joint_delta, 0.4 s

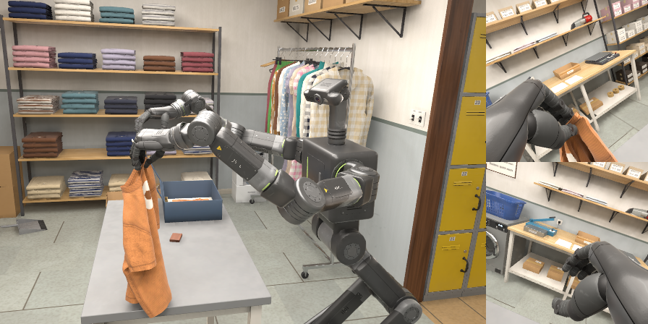R joints 98 34 -59 78 63 -61 46, 670 -131 426, 39 42 -82, 90 1 44, 44, tips 15 19 125, 21 77 126, 4 78 126, -12 79 122, -27 82 109. L joints 96 36 -47 59 83 -63 4, 689 233 427, 32 -44 -84, -86 23 -45, 0, tips 15 -36 124, 22 -51 126, 4 -51 127, -12 -47 122, -27 -49 110. Torso joints 276. Base. Camera 683 1308 713, -23 -94 -26, -97 23 4

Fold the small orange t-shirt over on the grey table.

R430552523613445518629485t501512498i500490499m500495499r500494500l500493500 L538482484518463482544500t507455473i496526486m501515491r500499500l500500500 T502 B500500500
